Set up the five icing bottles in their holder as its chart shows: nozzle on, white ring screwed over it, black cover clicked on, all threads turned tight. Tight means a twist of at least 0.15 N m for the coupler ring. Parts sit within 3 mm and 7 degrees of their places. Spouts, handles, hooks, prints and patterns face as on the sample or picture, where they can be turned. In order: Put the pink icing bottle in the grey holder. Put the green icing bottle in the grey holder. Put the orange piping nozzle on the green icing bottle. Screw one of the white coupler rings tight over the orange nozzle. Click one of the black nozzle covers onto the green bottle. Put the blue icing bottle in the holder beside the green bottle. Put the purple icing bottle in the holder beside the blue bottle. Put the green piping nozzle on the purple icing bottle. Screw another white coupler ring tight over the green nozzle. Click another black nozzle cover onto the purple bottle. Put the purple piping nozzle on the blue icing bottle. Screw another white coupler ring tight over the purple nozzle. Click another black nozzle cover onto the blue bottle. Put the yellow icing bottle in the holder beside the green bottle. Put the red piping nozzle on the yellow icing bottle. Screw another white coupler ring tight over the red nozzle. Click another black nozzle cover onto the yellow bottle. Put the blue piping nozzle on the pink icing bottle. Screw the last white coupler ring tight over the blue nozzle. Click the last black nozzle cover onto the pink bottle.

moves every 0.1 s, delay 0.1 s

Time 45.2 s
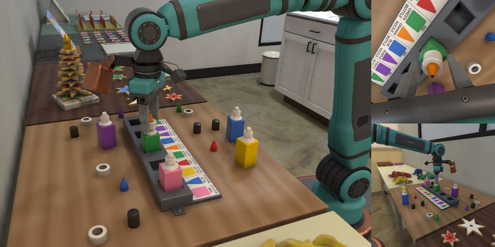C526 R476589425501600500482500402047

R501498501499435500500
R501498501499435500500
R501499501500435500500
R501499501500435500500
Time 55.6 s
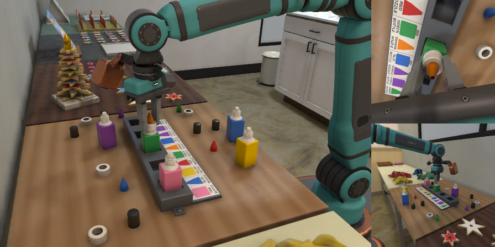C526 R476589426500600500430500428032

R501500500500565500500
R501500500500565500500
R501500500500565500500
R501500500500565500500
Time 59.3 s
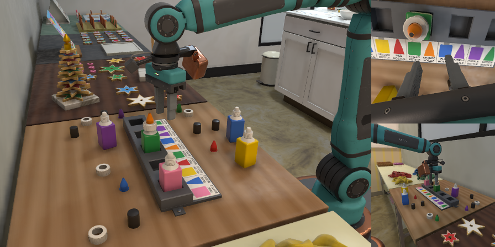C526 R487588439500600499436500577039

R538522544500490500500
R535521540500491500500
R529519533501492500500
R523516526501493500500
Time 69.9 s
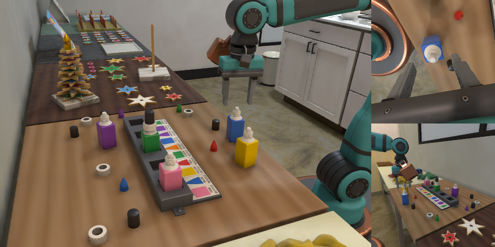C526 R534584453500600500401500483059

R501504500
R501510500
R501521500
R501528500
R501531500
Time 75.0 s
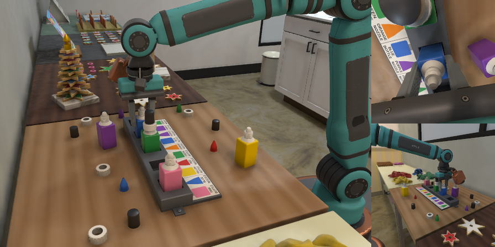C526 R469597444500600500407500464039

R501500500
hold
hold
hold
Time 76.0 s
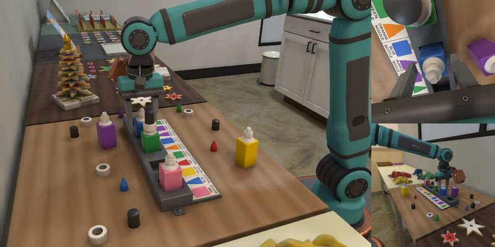C526 R469593444500600500407500464056

R491467499500497500500
R477472497500495500500
R464478495500493500503
R455488494500490500500
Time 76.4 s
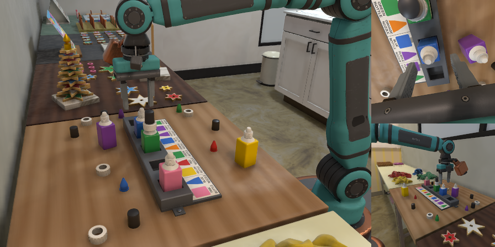C526 R466583444500600500408500461056

R454497495500488500500
R461505496500489500500
R471509497499491500500
R483510498499493500500
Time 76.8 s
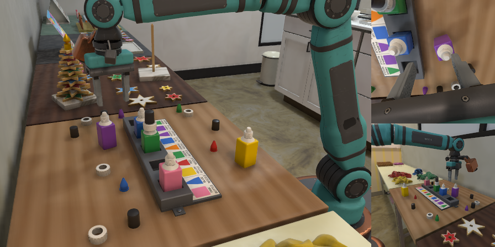C526 R449581442500600500414500449059

R492508499500495501500
R498505499500497501500
hold
hold
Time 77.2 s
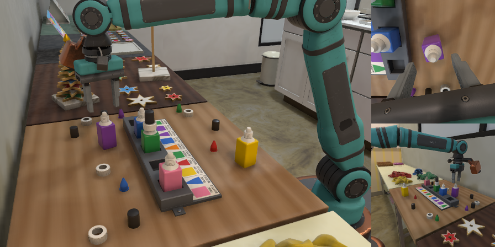C526 R444584441500600500418500443059

R501499501
hold
hold
R501503500
R501510500
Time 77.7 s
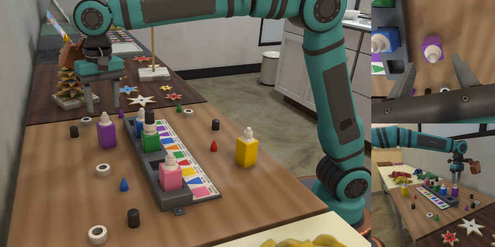C526 R444584441500600500418500443059

R501521500
R501529501
R501531501
R501527500
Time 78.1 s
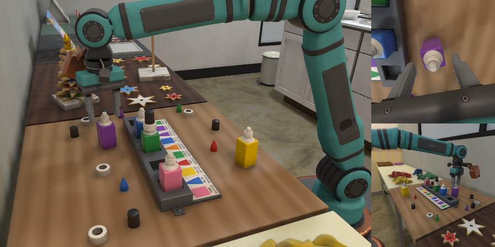C526 R444593441500600500418500443059

R501519500
R501511500
R501505501
hold
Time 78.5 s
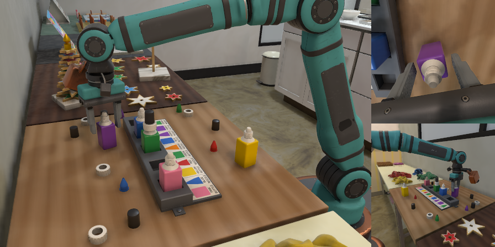C526 R444600441500600500418500443059

hold
R501498500500500500477
hold
hold
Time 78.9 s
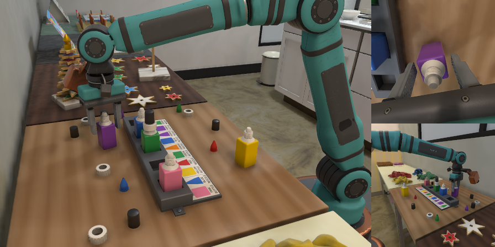C526 R444600441500600500418500443047

hold
hold
R500499500500500500496
hold
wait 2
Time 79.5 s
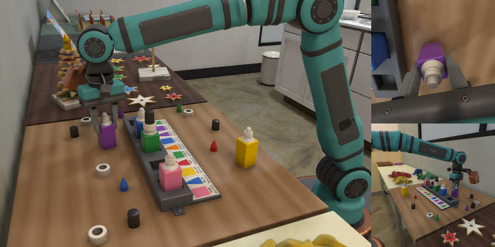C526 R444600441500600500418500443039

R501493500500501500500
R502487501500502500500
R505475504500504500500
R509468510500506500500
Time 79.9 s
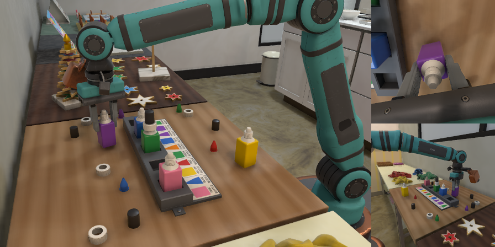C526 R444598441500600500417500444039

R517466521500508500500
R526472532500508500500
R532483539500509500500
R533493540500509500500
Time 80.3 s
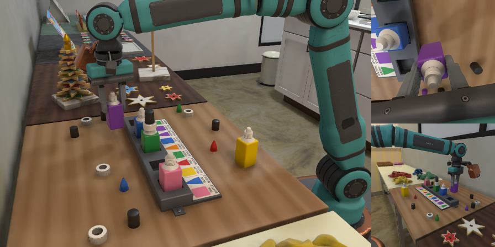C526 R452587451500600499411500454039

R528502535500508500500
R522506528501507500500
R515507518501505500500
R509505510501504500500
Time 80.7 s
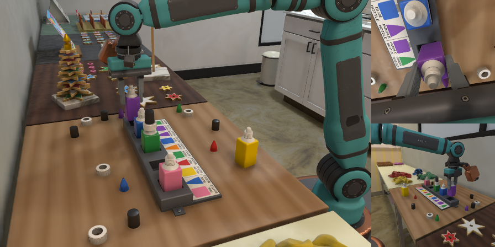C526 R460588462500600500408500462039

R504503504
hold
hold
hold
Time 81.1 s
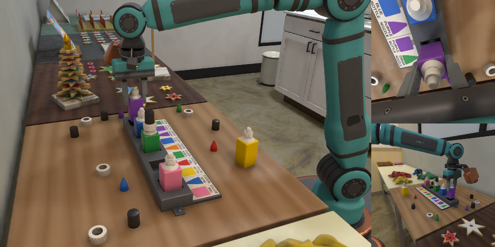C526 R462590464500600500407500464039

hold
hold
R501498499
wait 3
R501504499
R502509499500501500500
R501515499
R501516500
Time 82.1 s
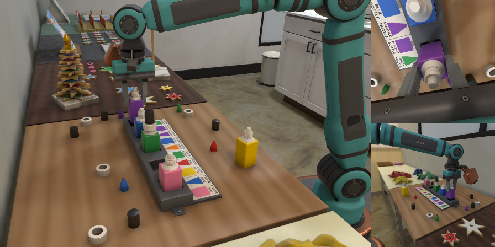C526 R462591463500600500407500464039

R501515500
R501511500
R501506500
R501502500500500500517
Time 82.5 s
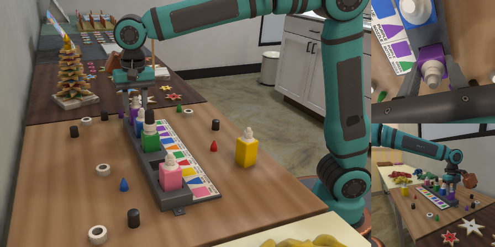C526 R462597463500600500406500465039

hold
hold
hold
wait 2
R501493500
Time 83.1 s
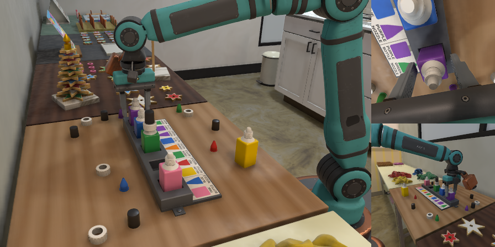C526 R462598463500600500406500465056

R501486500
R501472501
R503462503500499500500
R509458509500497500500
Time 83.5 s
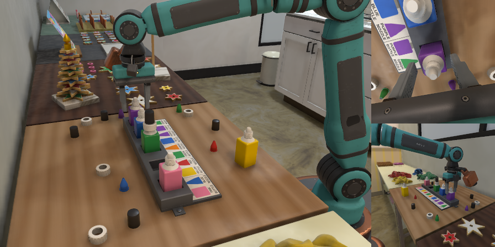C526 R462592463500600500406500465056

R517460518500495500479
R527471531500491500500
R535482541500488500500
R540497546500484500500
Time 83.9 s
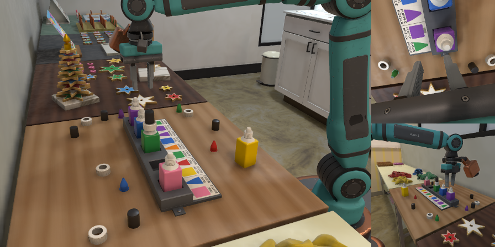C526 R468579471500600500410500457035

R541508548500482500500
R540519547500479500500
R538527545500478500500
R533533539501478500500
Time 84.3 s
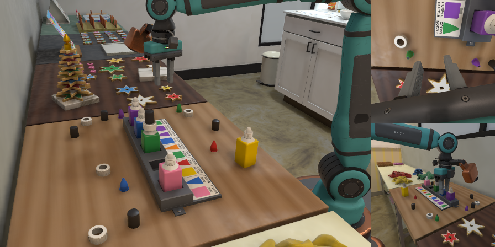C526 R483583489500600499422500437035

R528535532501479500500
R520535522501482500500
R513530513500485500500
R507522506500489500500
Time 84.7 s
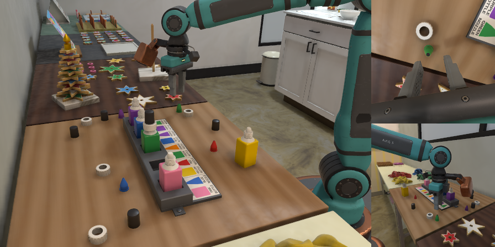C526 R492596500500600500441500419035

R503515502500492500500
R502507501501495500500
hold
hold
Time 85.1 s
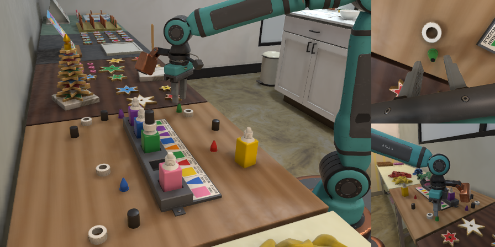C526 R493602501501600500449500414035

hold
hold
R500504499
R500510499
R500517499
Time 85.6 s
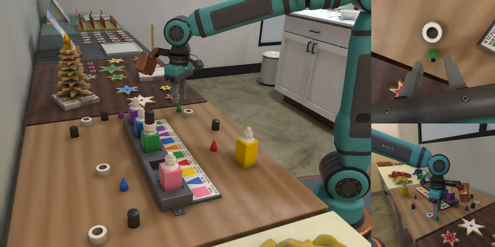C526 R493603501500600500449500414035

R501520500
R502518500
R501513500
R501506499
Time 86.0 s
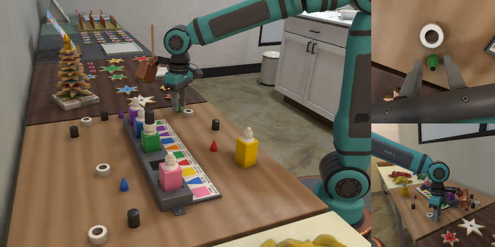C526 R493610501500600500449500414035

hold
hold
R501499500500500500480
hold
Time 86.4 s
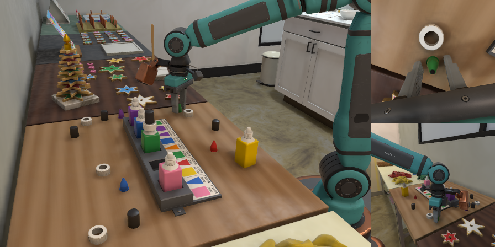C526 R493611501500600500449500414035

hold
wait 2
R501498499500500501497
hold
hold
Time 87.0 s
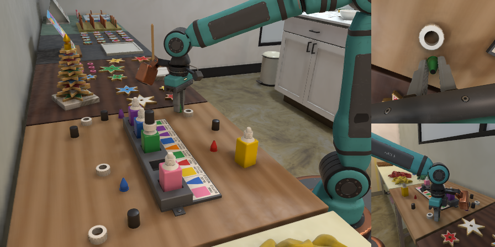C526 R493611501500600500449500414017

hold
R499496498500496500500
R497491496500491500500
R493484491500485500500
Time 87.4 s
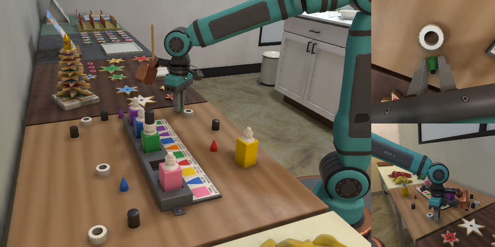C526 R492611501500600500452500413017

R489477485500480500500
R483471477500478500500
R478467472500477500500
R474465468500477500500
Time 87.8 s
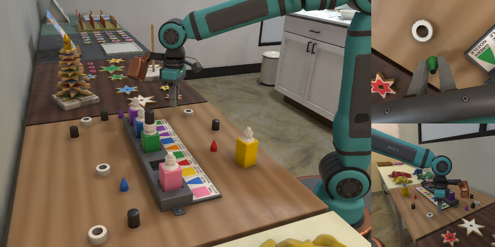C526 R488602495500600500475500403017

R473464466500477500500
R472465464499478500500
R471467464499478500500
R471469464499477500500
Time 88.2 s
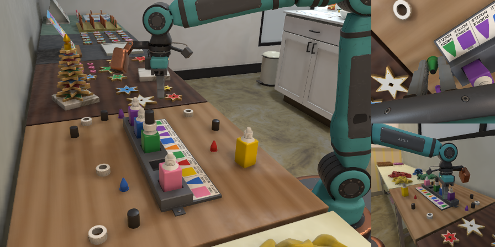C526 R477590482500600500504500400017

R472472465500477500500
R474477467500477500500
R477483471500478500500
R482492476499478500500
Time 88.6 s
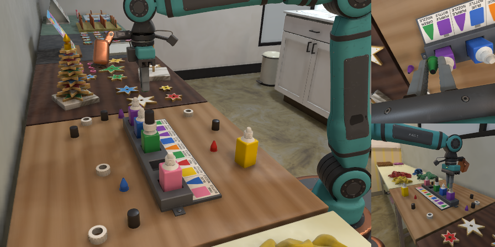C526 R467580470501600501533500406017

R486499481499478500500
R492504489499481500500
R496506495500486500500
hold
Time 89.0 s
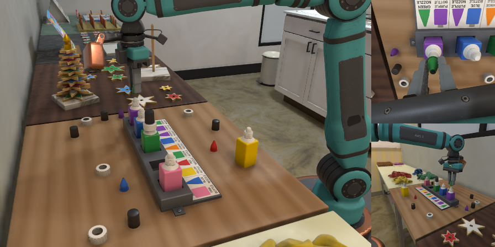C526 R462581463501600500558500419017

R501501500500497501500
R501499500
hold
hold
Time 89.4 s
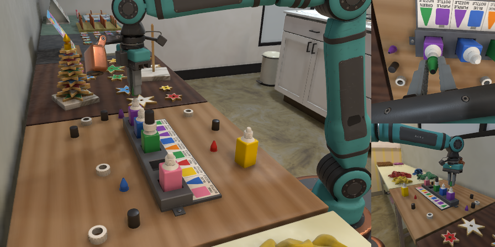C526 R462581463500600500560500420017

R501502500
R501505500
R501508500
R500509499
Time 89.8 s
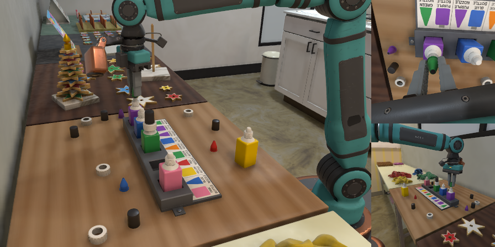C526 R462583463500600500560500420017

R501508499
R501506500
hold
R501500500500500500517
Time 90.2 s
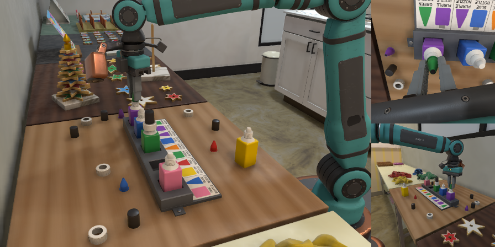C526 R462586463500600500560500420017

hold
hold
hold
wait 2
R503497502500496500500
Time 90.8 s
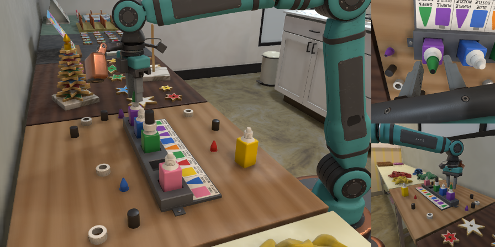C526 R462586463500600500560500420034

R506496504500491500500
R512497509500485500500
R519500514500481500514
R527503520500478500500
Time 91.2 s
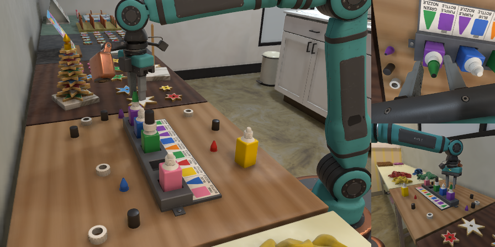C526 R464585465500600500570500429034

R533507525500477500500
R537510528500477500500
R539513529500477500500
R539514530500477500500
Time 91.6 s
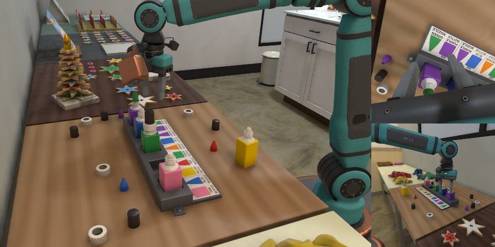C526 R476589474500600500588500452048

R539515529500478499500
R537516528500478499500
R536516526500478500500
R531515523500477500500
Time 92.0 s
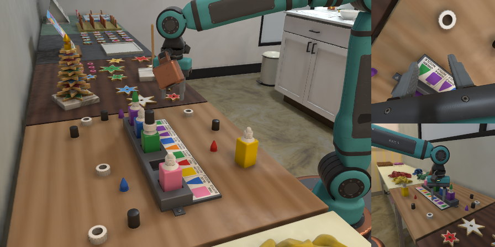C526 R490595485500600500598500479048

R527513520501477500500
R521511516501477500500
R517509512501478500500
R511507507500482499500
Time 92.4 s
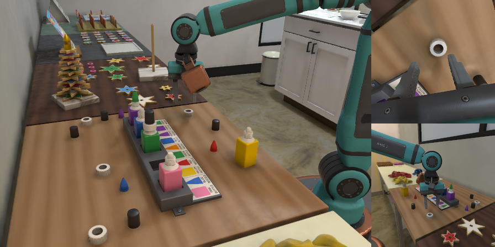C526 R499600493500600500600500509048

R507506504500486499500
hold
hold
hold
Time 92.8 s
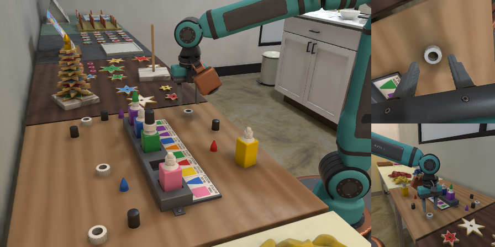C526 R501602494500600500597500525048

R500504500
R500510500
R501518500
R501521500
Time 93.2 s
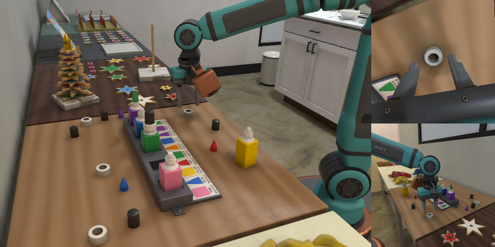C526 R501605494500600500597500525048

R501519499
R501513499
R501506499
hold
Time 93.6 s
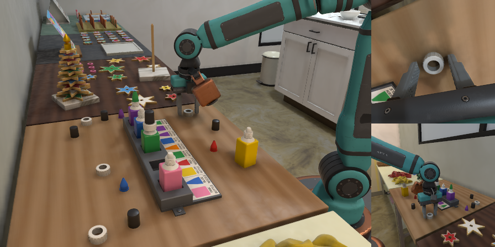C526 R501611494501600500597499525048

hold
R501499500500499500474
hold
hold
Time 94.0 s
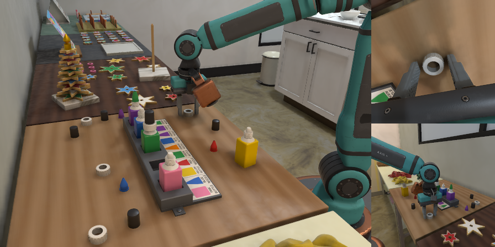C526 R501612494501600500597499525033

hold
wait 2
R500494499500496501500
R499488498500490501500
R496478495500484500500
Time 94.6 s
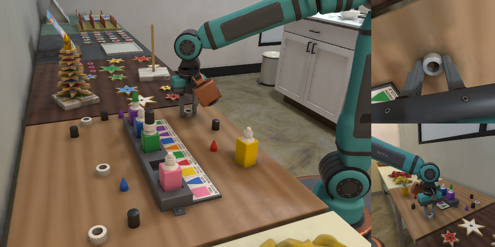C526 R501610494500600500595500530032

R490471492500480500500
R482463486500478500500
R475459480500477500500
R470458475500477500500
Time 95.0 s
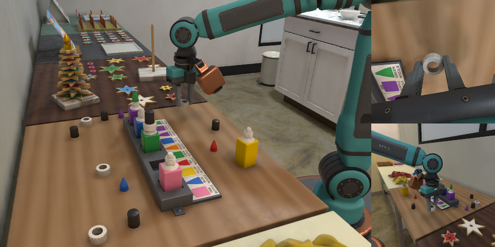C526 R496600491500600500586500552032

R466459473500477500500
R464462471500477500500
R462464470500477500500
R461468469500477501500
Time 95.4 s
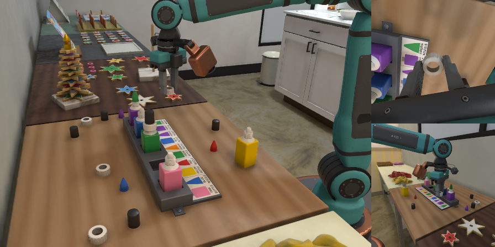C526 R483585480501600500567499574032

R461471469500477501500
R463477470500477501500
R467483473500477500500
R473492478500477500500
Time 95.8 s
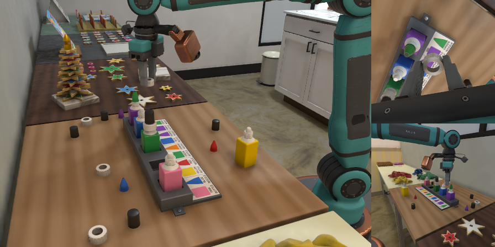C526 R469576469500600500542500591032

R479500483500478500500
R488505490499480501500
R494507495499484501500
R499504498500491500500
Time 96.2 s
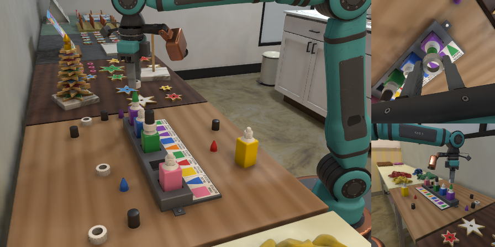C526 R462576463500600500516500599032

R501501499500496500500
R501499500
hold
hold
